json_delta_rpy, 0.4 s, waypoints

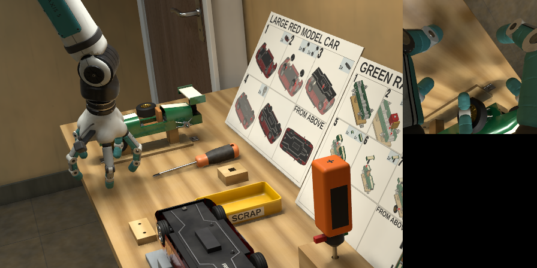R 385 108 41, -7 28 -96, 5 96 28, 97, tips 0 -61 146, 57 -19 146, 36 50 146, -35 32 146, -57 -19 147. Base. Camera 219 -1226 628, 26 89 -38, 94 -32 -11

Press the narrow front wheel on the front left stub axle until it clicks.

{"arm": {"position": {"x": -1.1, "y": -24.9, "z": -4.3}, "rotation": {"roll": -0.6, "pitch": 0.0, "yaw": 1.9}, "grip": 0.74, "thumb": {"thumb_x": 0.0, "thumb_y": -0.1, "thumb_z": 0.0}, "index": {"index_x": 0.1, "index_y": -0.6, "index_z": 0.0}, "middle": {"middle_x": -0.1, "middle_y": -0.3, "middle_z": 0.0}, "ring": {"ring_x": -4.9, "ring_y": 33.8, "ring_z": -0.8}, "little": {"little_x": -0.3, "little_y": -0.2, "little_z": 0.0}}, "base": {"forward": 0.0, "left": 0.3, "turn_left": 0.1}}
